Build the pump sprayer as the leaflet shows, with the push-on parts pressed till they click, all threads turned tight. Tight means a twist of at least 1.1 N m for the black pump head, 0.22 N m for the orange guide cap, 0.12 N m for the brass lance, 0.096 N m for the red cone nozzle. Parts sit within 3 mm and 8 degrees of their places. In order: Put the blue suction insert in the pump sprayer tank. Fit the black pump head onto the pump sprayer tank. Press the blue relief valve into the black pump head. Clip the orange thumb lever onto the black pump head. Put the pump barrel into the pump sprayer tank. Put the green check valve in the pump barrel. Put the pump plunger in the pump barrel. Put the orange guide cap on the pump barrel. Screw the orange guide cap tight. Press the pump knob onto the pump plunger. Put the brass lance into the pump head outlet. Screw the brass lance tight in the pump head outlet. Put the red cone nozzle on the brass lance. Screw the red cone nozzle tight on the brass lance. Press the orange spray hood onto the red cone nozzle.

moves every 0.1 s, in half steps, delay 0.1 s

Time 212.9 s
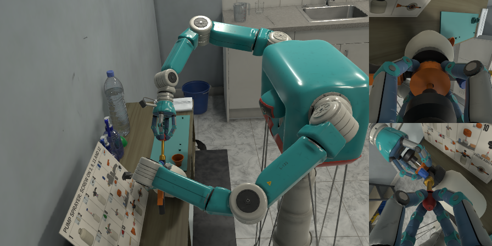C533 R468679506493571430516570569013t500485624i513500624m500511624r486500624e507616603 L463700474504571570431451553044t500528622i529500623m500471622r472500622e528670412

R502498499500500500500t500506497i492500496m500493496r508500496 Li457498471m504541475r539498474
R502498499500494507500t500499500i501500500m500501500r499500500 Li457498471m504541475r539498475
R503498500503470529500t500498500i502500500m500502500r498500500 Li457498470m504541474r539498474
R504498499507446556500t500497500i503500500m500504500r496500500 Li457498470m504542473r539498474
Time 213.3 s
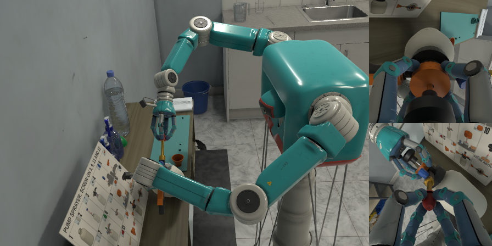C533 R468679506493571430509571570016t500483625i514500624m500512624r486500624e507616603 L463700474503571571431451553044t500528622i529500622m500471622r472500622e528670412

R504498499509432569500t500496500i504500500m500504500r496500500e499522508 Li457498470m504542473r539498474
R504496499508430570500t500494499i507500499m500509499r493500499 Li458498471m504542473r539498474
R503496498509430572500i505500499m500507499r495500499 Li457498471m504542474r539498474
R503498500509430572500t500499499m500505500r497500500 Li457498471m504542473r539498474
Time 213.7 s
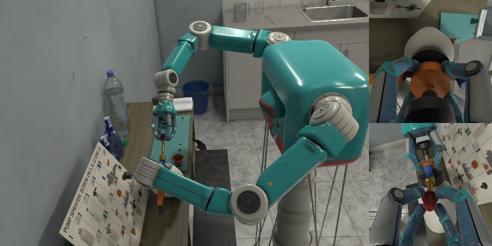C533 R468679506493570429442555561026t500478624i519500624m500518623r480500623e507622605 L463700474503571571431450553044t500528622i529500622m500471622r472500622e529670411

R503498500509428572500i501500500m500502500e498524504 Li457498471m504542473r539498474
R503498500509428572500t500502500 Li457498471m504542473r539498474
R503496498509430572500r501500500 Li457498471m504542473r539498474
R504496499508434568500t500505500i496500500m500496500r505500500 Li457498471m504542473r539498474
